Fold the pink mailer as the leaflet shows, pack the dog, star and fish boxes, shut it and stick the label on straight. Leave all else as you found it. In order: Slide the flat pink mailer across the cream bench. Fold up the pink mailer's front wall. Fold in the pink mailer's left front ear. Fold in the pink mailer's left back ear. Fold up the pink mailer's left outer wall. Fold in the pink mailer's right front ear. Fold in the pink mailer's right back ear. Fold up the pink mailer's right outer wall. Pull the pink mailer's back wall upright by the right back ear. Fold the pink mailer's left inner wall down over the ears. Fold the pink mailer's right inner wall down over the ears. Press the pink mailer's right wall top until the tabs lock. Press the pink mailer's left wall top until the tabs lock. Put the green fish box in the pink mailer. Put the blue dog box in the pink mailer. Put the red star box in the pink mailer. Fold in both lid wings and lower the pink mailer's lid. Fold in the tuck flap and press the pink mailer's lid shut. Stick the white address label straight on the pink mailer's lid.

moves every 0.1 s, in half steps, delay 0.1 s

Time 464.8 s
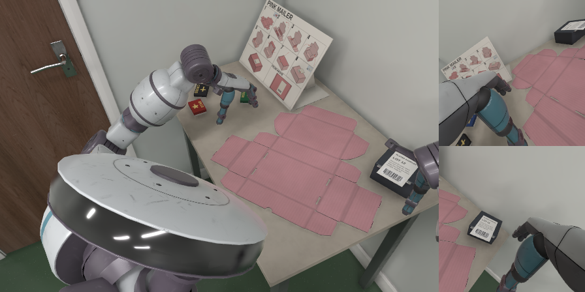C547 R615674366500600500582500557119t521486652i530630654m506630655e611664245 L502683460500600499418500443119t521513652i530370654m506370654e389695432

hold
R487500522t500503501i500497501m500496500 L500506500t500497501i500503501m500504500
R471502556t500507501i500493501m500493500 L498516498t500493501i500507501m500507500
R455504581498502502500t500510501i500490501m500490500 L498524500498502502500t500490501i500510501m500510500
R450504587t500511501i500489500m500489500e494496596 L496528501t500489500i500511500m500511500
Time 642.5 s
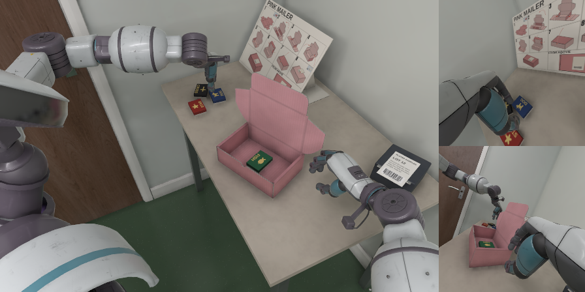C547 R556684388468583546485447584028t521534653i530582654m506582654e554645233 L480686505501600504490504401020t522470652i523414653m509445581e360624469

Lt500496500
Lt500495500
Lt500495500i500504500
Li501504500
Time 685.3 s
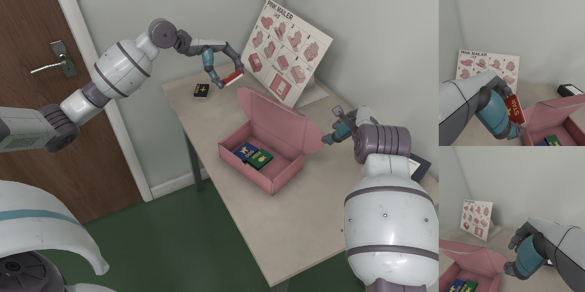C547 R566659406461579547572495569034t522531653i530585655m506585655e542639251 L498658476546579459428505431067t521487653i530400654m506398654e361663429

L500500502
hold
hold
hold
L461496474505500507500t503467495i499522497m500513498
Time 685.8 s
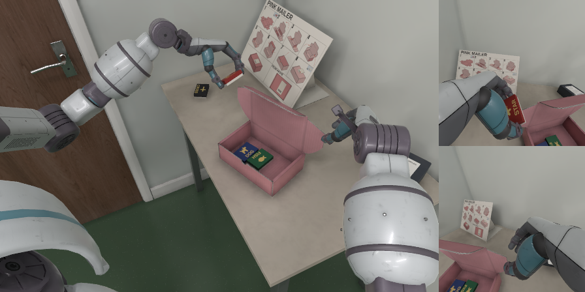C547 R566659406461579547572495569034t522531653i530585655m506585655e542639251 L498658476546579459428505431067t521487653i530400654m506398654e361663429

L428498445512500514500t503472496i499518497m500511498
L430514422517500515500t502476497i500516498m500510499
L459536410515500516500t502478498i500514499m500509499
L494556404515500518500t501480498i500513499m500508499
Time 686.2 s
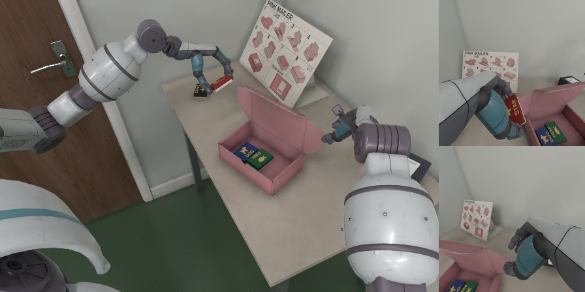C547 R566658406461579547572495569034t522531653i530585655m506585655e542639252 L487659467540585465428505431068t522488653i530400654m506398654e350664428

L521564405515500520500t501481498i500512499
L537566405515500518500t501482499m500507499
L541558406515500518500i500511499
L551546406515500518500t500483499
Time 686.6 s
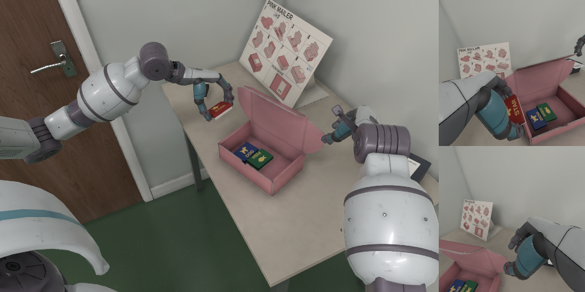C547 R566659406461579547572495569034t522531653i530585655m506585655e542639251 L488672448529592475428504431069t522488653i530400655m506398654e349669422

L564534408515500518500
L574526409515500518500t500483499i500510499m500506499
L578524410515500518500
L583522413517500517500
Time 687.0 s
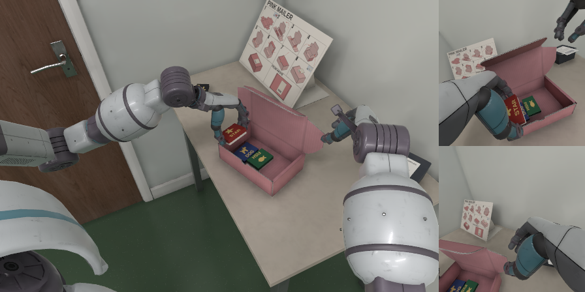C547 R566658406461579547572495569034t522531653i530585655m506585655e542639251 L500680429518597486428503431069t522489653i530400655m506398654e365675416

L586522421517500515500
L598522443515498516500t500484499e620490480
L600520467515498516500
L569512489510500511500
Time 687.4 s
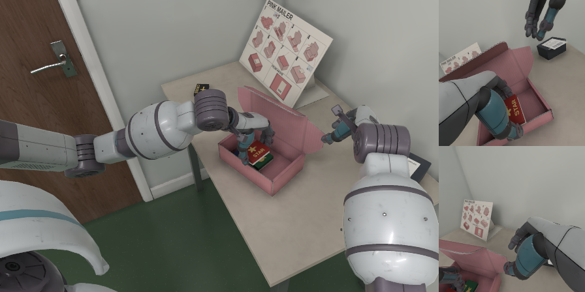C547 R566659406461579547572495569034t522531653i530585655m506585655e542639252 L518685414506600497428502430069t521489653i530400655m506398654e389676411

hold
L498500502
hold
hold
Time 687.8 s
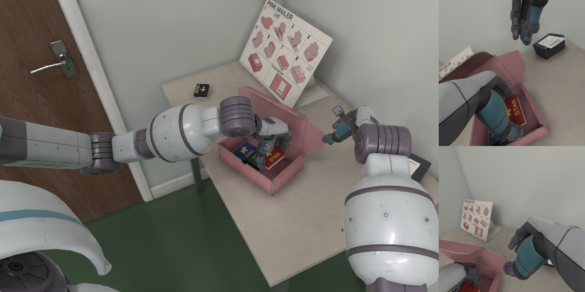C547 R566659406461579547572495569034t522531653i530585655m506585655e542639251 L526687412501600502428502431069t521489653i530400655m506398654e399673410

hold
hold
L502502500
hold
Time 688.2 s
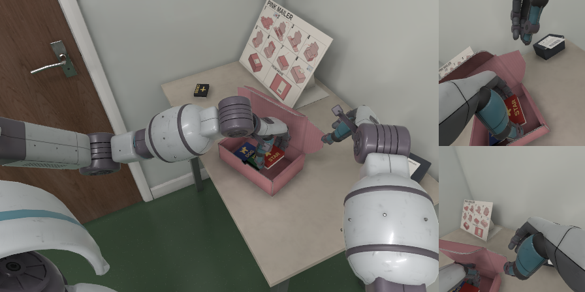C547 R566659406461579547572495569034t522531653i530585655m506585655e542639251 L526687412501600501428502431069t521489653i530400655m506398654e398673410

L500500500
hold
hold
L516526512500498500500
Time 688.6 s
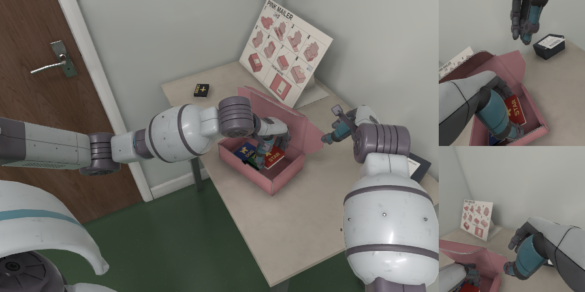C547 R566659406461579547572495569034t522531653i530585655m506585655e542639251 L526687412501600501428502431069t521489653i530400655m506398654e399673410

L528554522
L523576516500498500500
L509578507
L500570500e482514489
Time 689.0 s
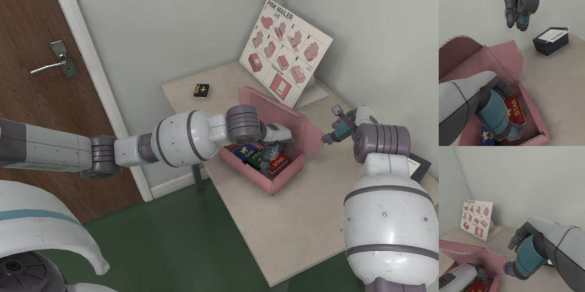C547 R566659406461579547572495569034t522531653i530585655m506585655e542639251 L530698415501600501429501430069t521489653i530400655m506398654e400674408

L498554500
L498540500
L500530498t500488499i500507499m500505499
L502514500t500496500i500502500m500502500
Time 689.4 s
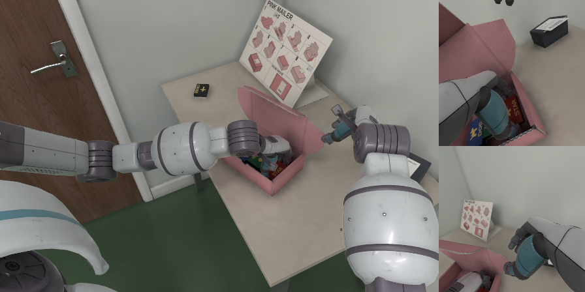C547 R566659406461579547572495569034t522531653i530585655m506585655e542639251 L530709415501600501429502430069t521489653i530400655m506398654e397677405

Lt500501500i500499500m500499500
hold
L498502500i500499500m500499500
Lt500501500i500499500m500499500
Lt500503500i500497500m500497500
Lt500507500i500491500m500492500
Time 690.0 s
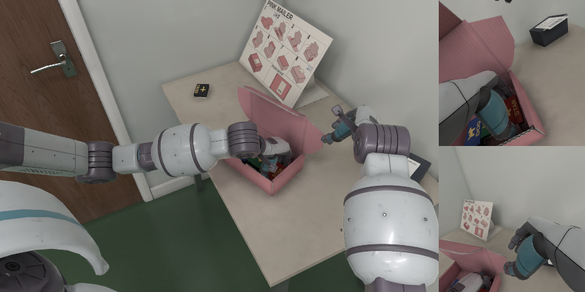C547 R566659406461579547572495569034t522531653i530585655m506585655e542639251 L530710415501600501429502430073t521491653i530398655m506397655e396677405

Lt501511500i500489500m500487499
Lt501513500i500490500m500485499
Lt501512499m500487499
Lt500511499i499498500m500490499
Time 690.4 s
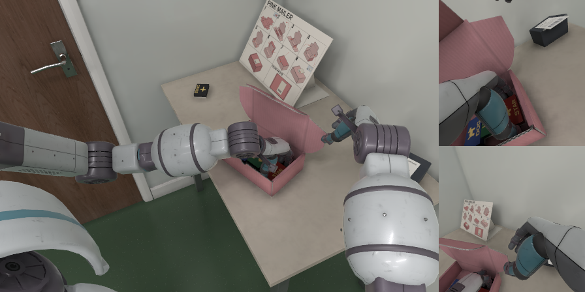C547 R566659406461579547572495569034t522531653i530585655m506585655e542639251 L530710415501600501429502430089t522496654i530387655m506388655e396677405

L500500500t500505499i499502500m500499499
L500490500t500502499i499500500m500499499
L500476500t500497500i500503500m500501500
L502458502t500491500i500507500m500503500
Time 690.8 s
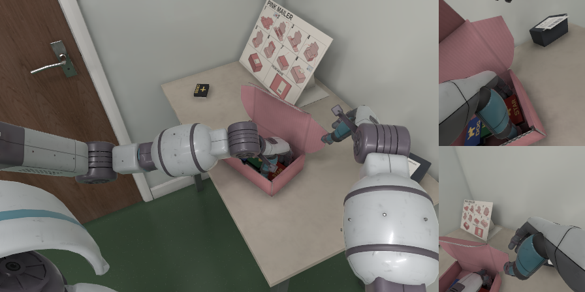C547 R566659406461579547572495569034t522531653i530585655m506585655e542639251 L530709415501600501429501430092t521498654i529386655m506385654e396677405

L502452500t500487500i500510500m500505500
L502466500t500488500i500509500m500505500
L500488500t500506499i500496500m499500500
hold
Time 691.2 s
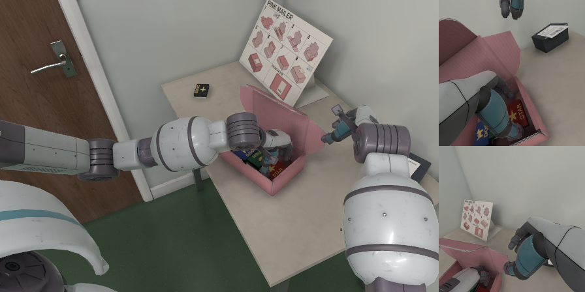C547 R566658406461579547572495569034t522531653i530585655m506585655e542639251 L531701415502600502429502430074t522486654i529395655m506390654e398676406

Lm500498500
L500500500t500504500
Lt500503500m500499500
Lm500498500
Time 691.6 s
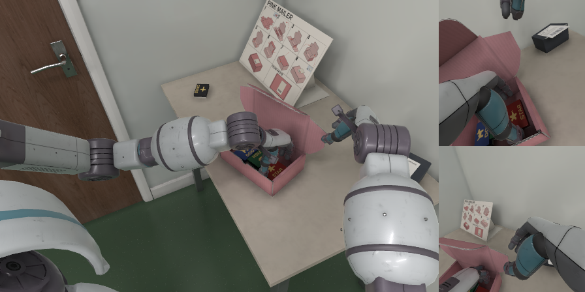C547 R566659406461579547572495569034t522531653i530585655m506585655e542639251 L530701416502600502429502430085t521494653i530388655m506389654e398676406

Lt500503500
R498502500502500502500
hold
hold
Lt501503499
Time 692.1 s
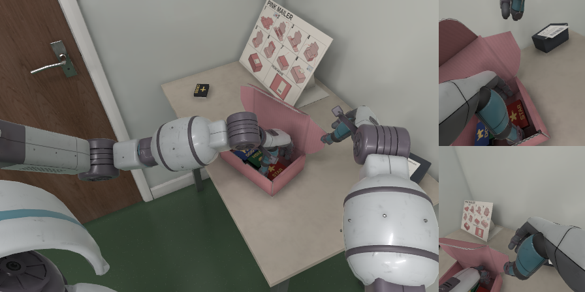C547 R565659406461579547572495569034t522531653i530585655m506585655e542640251 L530701416502600501429502430087t521496654i530388655m506388655e398676406

hold
Lm500498500
hold
L500498500
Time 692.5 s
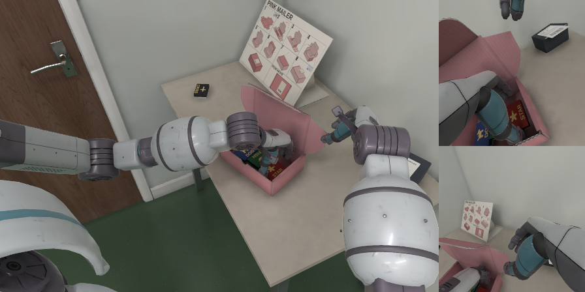C547 R565659406461579548572495569034t522531653i530585655m506585655e542640251 L530701416502600502429502430087t521496653i530388655m506388655e398676406

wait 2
L498498500
L498482498t500496500i500503500m500503500
L495452497t500494500i500506500m500507500
L490432489t500493500i500509500m500510500
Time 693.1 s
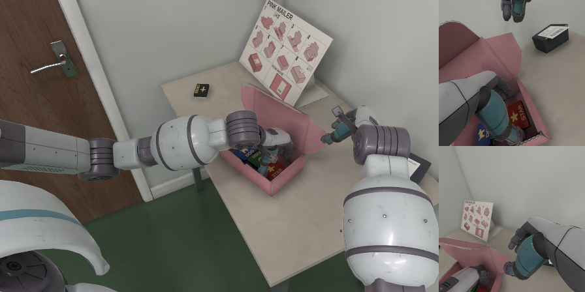C547 R565659406461579548572495569034t522531653i530585655m506585655e542640251 L530699415502600501429502430086t522495653i529390655m506389655e398676406

L478432477t500494500i500504500m500505500
R500500500 L454448479498500498500t500493500i500505500m500505500
L424464496490500491500t500491500i500506500m500506500e428512516
L405480526486502488500t500489500i500510500m500510500e394514524
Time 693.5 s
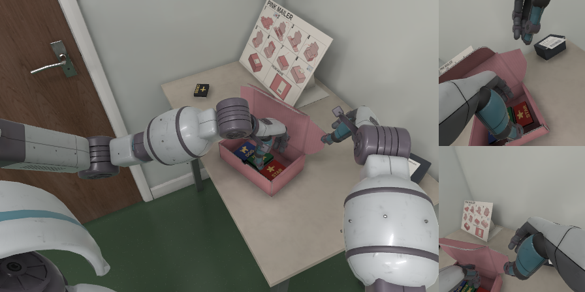C547 R566659406460579548572495569034t522531653i530585655m506585655e542640251 L524686412503600501429503430070t522487653i529397655m506397655e397675408

L407482552486502486500t500489500i500511500m500511500e389508527
L418482570486502486500t500490501i500511500m500511500e395500528
L426482579486502486500t500491500i500505500m500506500e399492527
L430482580486500486500t499498500i500505500m500506500e403486524
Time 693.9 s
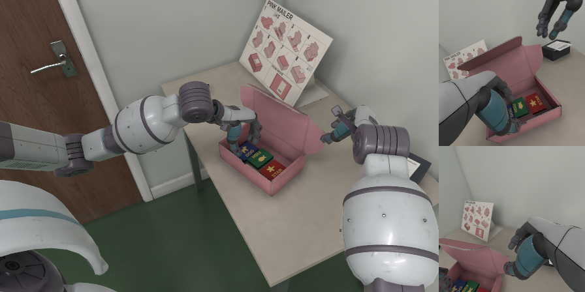C547 R565659406461579548572495569034t522531653i530585655m506585655e542640251 L506682423514599490428503430044t522474653i529410655m506410655e376677413

L431480582485500484500t499497500i500504500e406484522
L433476582485502484500t500498499m500502499e413480523
L439472585485502484500t501486497i500509498m500505498
L451458585486500486500t500499500i500501500m500501500
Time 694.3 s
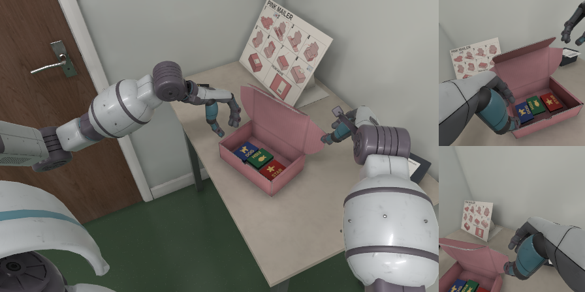C547 R565659406460579548572495569034t522531653i530585655m506585655e542640251 L492678439524595480428503431035t521470653i529415655m506414654e356674418

L463448585486500486500t500495499i500504499m500502500
L473440582488500486500t499506502i500496501m500498501
L477438583487502484500
L491444583485502484500t500504501
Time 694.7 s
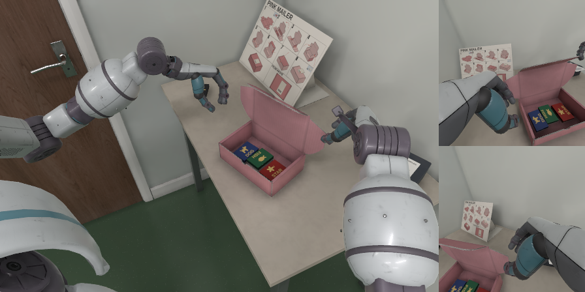C547 R566659406461579548572495569034t522531653i530585655m506585655e542640251 L486666456533590471428504431030t521467653i529417654m506416654e348668423

L516456583485500484500
L545476576486500486500
L572494565488500486500
L566506544490500487500
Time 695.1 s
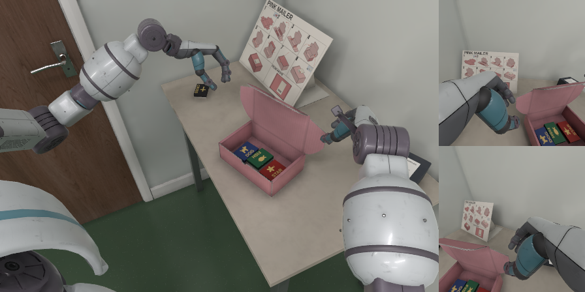C547 R565659406461579548572495569034t522531653i530585655m506585655e542640251 L491658472542582461428504431034t521470653i529415655m506415654e353663429

L538506520
hold
hold
hold
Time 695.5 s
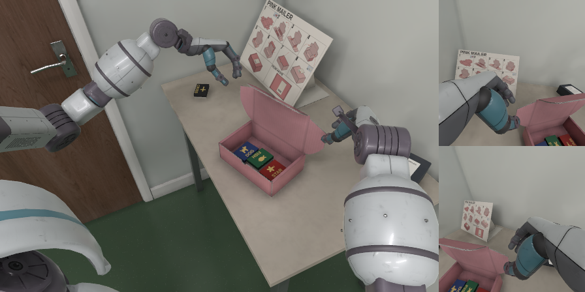C547 R566659406461579548572495569034t522531653i530585655m506585655e542640251 L498658476546578458428505431035t521470653i529415655m506415654e362663430

hold
hold
L502504500
L502502500
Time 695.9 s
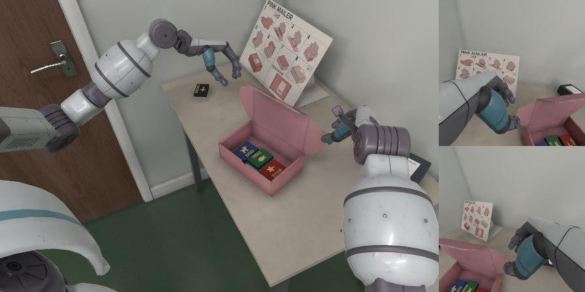C547 R566659406461579548572495569034t522531653i530585655m506585655e542640251 L498659476546579458428505431035t521470653i529415655m506415654e361663429

hold
hold
hold
R504510513493504507500 L521510507493502507500
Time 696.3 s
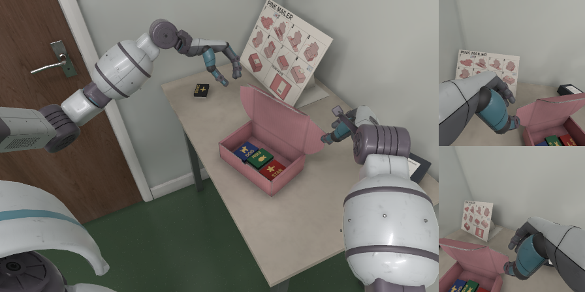C547 R565659406461579548572495569034t522531653i530585655m506585655e542640251 L498659476546579458428505431035t521470653i529415655m506415654e362663429

R506520523486508514500t500502500i500498500m500498500 L542522511486504514500t500497500i500502500m500502500
R499532531488508512500t500503499i500497499m500499499 L545532501488504512500t500496500m500501500
R488542526t500509498i500493498m500497499 L534542484t501489498i500507499m500503499
R477542522t500502500i500496500m500497500 L520542474t500498500i500503500m500502500
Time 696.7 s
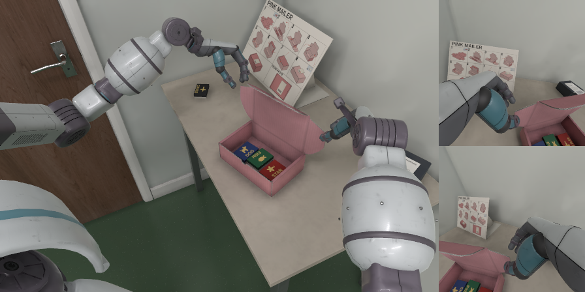C547 R566664411457579544575505566030t522533653i529582654m506584654e542641257 L505664476539578452426495433030t522467653i529416655m506416654e370661432

R477532518t500502501i500497501m500496501 L516532475t500497500i500505500m500505500
R486520511t500500501i500498501m500496501 L510518484t499499501i500504501
Rt500503500i500495500m500495500 L505510495i500505500m500505500
Rt500504500i500494500m500494500 Lt500496500i501506500m500505500
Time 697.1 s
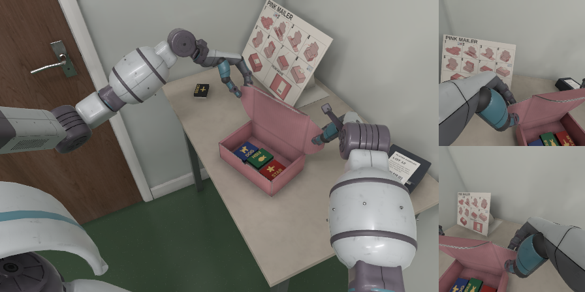C547 R562670414457579544575504566022t522536653i529578655m506579655e540645261 L508670472539578452426496433021t522462653i529422655m506420654e372664429

Rt500504500i500494500m500494500 Lt500496500i501506500m500505500
R500500500t500504500i500494500m500495500 Lt500495500i500506500m500505500
R498498500500502500500t500504500i500494500m500494500 L498498498500498500500t500496500i500506500m500505500
R493500495500516500500t500504500i500494500m500494500 L493498495502484500500t500496500i500506500m500505500
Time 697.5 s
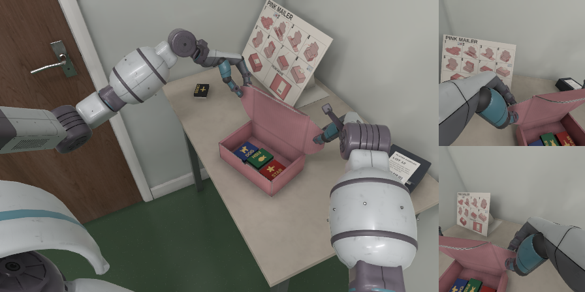C547 R562669414457579544575504565011t522541653i529571655m506573655e540645261 L508670472539578452426496432009t522458653i530429655m506426654e371664428

R488500490498530498500t500504500i500494500m500494500 L488500490502468502500t500495500i500506500m500505500
R482500489498538498500t499504500m500495499 L485500484502460502500m500505500
R480498489500540498500t499504500m500499499 L487496482502460500500m500505500
R480500491500542498500t501508498i500493498m500496498 L491500481500460500500t501487495i499510496m500504497
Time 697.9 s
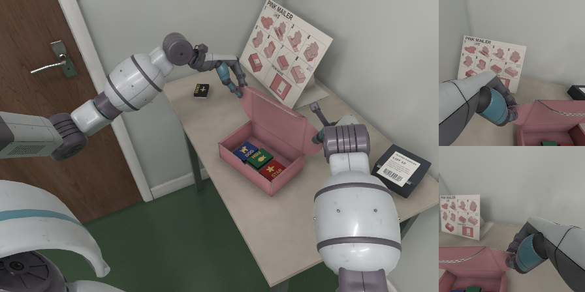C547 R560669412468579551587504548002t521544653i529565655m506568655e538648259 L506670471548579463443496418002t521455654i530435655m506431655e368668424

R481500495498542498500t503521492i500485493m501491495 L493500481500460502500t504473489i499518492m500508495
R481500497498540498500t505533485i499477489m501485493e476532526 L495500481502460502500t506462482i499524488m501512493
R479500497498540498500t506535483i498477488m501484492e475532533 L494500479502460502500t507464483m501514493
R477500498498542500500i498477488m501483492e472534539 L496500476500460502500i498524488
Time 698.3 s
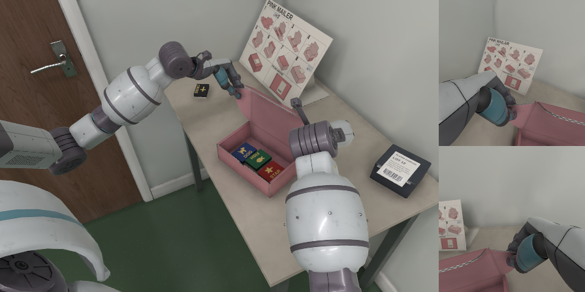C547 R558669411485580558598503521000t520547652i530562654m505568655e532656261 L504670468556580478469496405000t520452653i530437654m506430655e367675416

R476500500498542500500t505526489i498482492m502488494 L498500478500458502500t505473489i499518492m500511495
R478500502498542498500t502509497i499494497m501496498 L500500478502458502500t502491497i500506497m500504498
R478502504498538498500t500499500i499500500m501501500 L502502477502462502500t500501500i501500500m500499500
R484500503498524500500i497501500m500501500 L503500483500476502500t501501500i502500500
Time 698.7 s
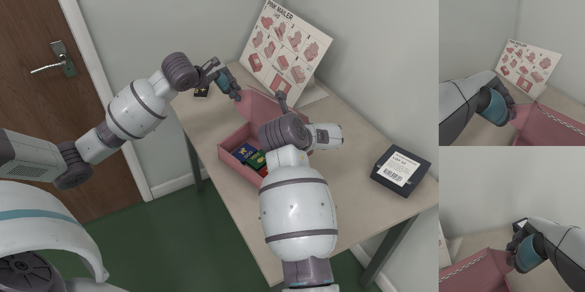C547 R555669410503581559600503492000t520547652i533563654m505568655e526663269 L503669465560580496497497400000t519452652i528436655m506430655e373681407

Rt500499500i499500500m500501500 L503500491500494502500t501501500i501500500
R500500502500492500500t501499500i500500499m500501499 L502502502500514502500t501501500i500500499m500500499
R505500503500478500500t501497500i499503499m500502499 L503502508498530500500t501503500i500498499m500499499
R508500501500472502500t501493500i500510499m501506499e524478462 L502500514498538498500t502508500i499491499m500495499
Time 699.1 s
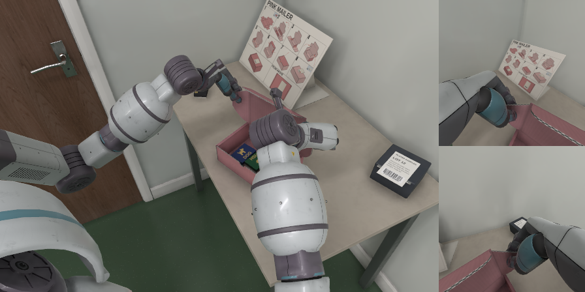C547 R554669411504581559599503489003t520544652i531564654m505572655e524665273 L504669464559581496498497400003t519454653i530435654m506427655e375682404

R508500501502472502500t502488500i499516500m501510499e524474462 L500498514498538498500t503512500i500486500m500491499
R508500499502472502500t501487501i500516501m501513499 L491484522498538498500t502514500i500484500m500488499
R510496498502472502500t501488501i500514501m501511500 L482468527500534498500t501502501i500496501m500498500
R516482489502468502500t500489500i500512500m500509500 L478470528512526500500t500501501i500497501m500500501
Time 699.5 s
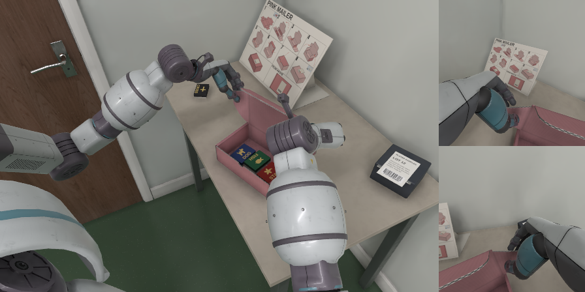C547 R555669411492580559599503509029t521532653i530580654m506583654e529660266 L503667467556580480471496404028t521467653i530420654m506417654e369677413

R525470480502468498500t500499500i500502500m500499500 L482480523526516500500t500502500i500497500m500499500
R526468475500476486500t500498500i500502500m499500500 L485484521534512498500t500507500i500492500m500493500
R523478478498484474500t500497500i500503500m500503500 L487486520536510498500t500510500i500489500m500490500
R519486483499488468500t500492500i500508500m500508500 L492490524536510500500t500511500i500489500m500489500
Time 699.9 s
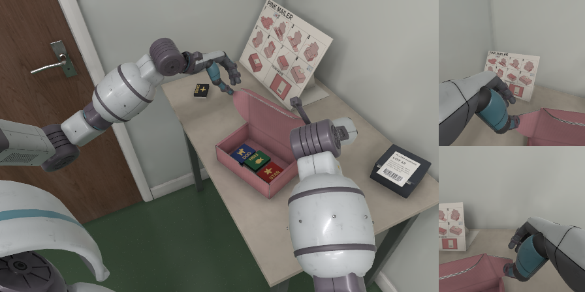C547 R559664407486582556596497528039t521527653i530586654m505586654e534653258 L499663472555583489460514409035t521470653i530416655m506414654e361673418

R522488486498490466500t500489500i500511500m500510500 L498496525535510500500t500512500i500489500m500489500
R523494490498490464500t500488500i500511500m500511500e508484476 L506500523535510500500t500512500i500489500m500488500
R526496498498490464500t500488500i500511500m500511500 L511502520534510498500t500512500i500489500m500488500
R525498506498490466500t500493500 L517504517536512498500t500507500i500492500m500493500
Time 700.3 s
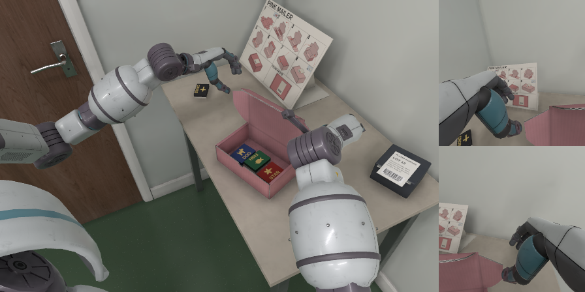C547 R564662405503584554590474536063t521515653i530599654m505599654e536650252 L499662478554584506454536419063t521484653i530402655m506400654e356672420

R522500513498490466500t500497500 L521504515536510498500e490496504
R519502517498490466500t500501500 L520506513534510498500e494498501
R517504519498490464500 L522508509534510498500
R513506520498490464500 L523512504536510500500
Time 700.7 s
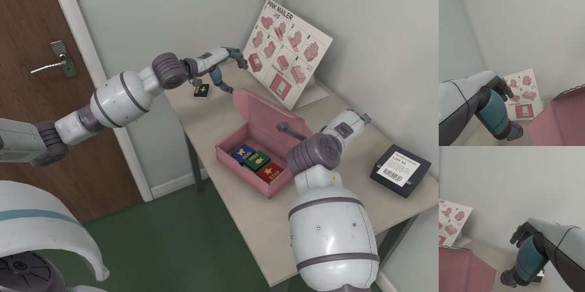C547 R570662407519582553578454543073t521511653i530604654m506604654e536649251 L503663482556580523448555434073t521489653i530396655m506395654e354671420

R510508521498490466500 L524512498535510500500
R506510523498490466500 L516506497520506499500
R502510524499490468500
R498508514500494478500
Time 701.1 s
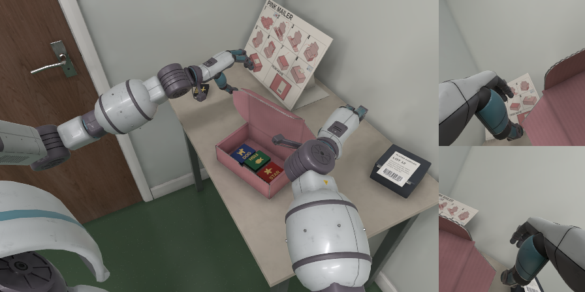C547 R572663412536576554561437549073t521511653i530604654m506604654e535651253 L507665482558574534445566449073t521489653i530396655m506395654e355673418

R499504504e500502500 L498500500500500500500
Re504496499
hold
hold
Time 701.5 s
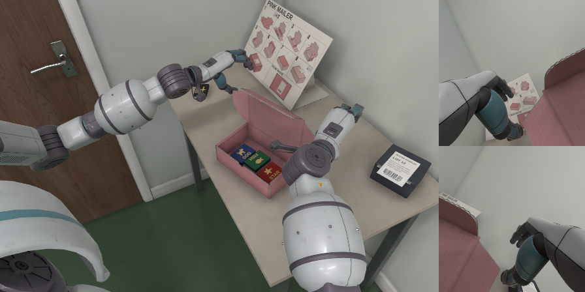C547 R572664413540574555555433550073t521511653i530604654m506604654e534653254 L507665482558574535445566449073t521489653i530396655m506395654e354673418

hold
hold
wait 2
R480498499500498500500 L493496483500498500500
R459496499500496500500 L486492466500496500500
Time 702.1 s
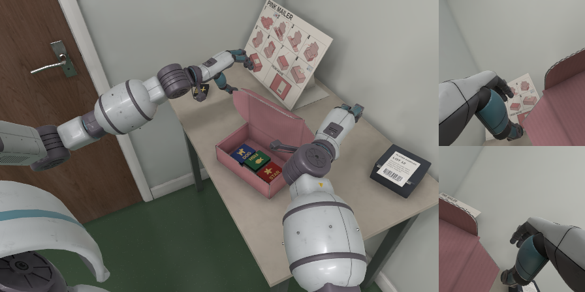C547 R572664413540574555555433550073t521511653i530604654m506604654e534653254 L507665482558574535446566449073t521489653i530396655m506395654e354673418

R450498492500496500500 L480494455
R453498487 L480496455
R456502489 L487502456
R457502497t502500500 L494502454
